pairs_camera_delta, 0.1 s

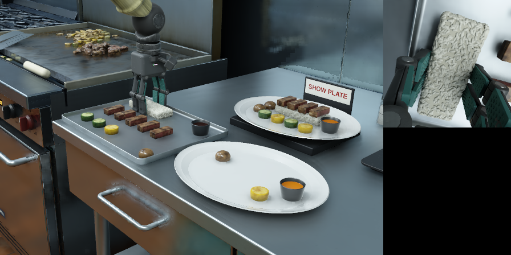R -114 -63 1333, -1 93 37, -76 23 -61, 54. Camera 458, 2 -93 -37

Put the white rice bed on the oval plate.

position x=+0 y=-9 z=-4 rotation rx=+0.0 ry=+0.0 rz=+0.0 grip=-2
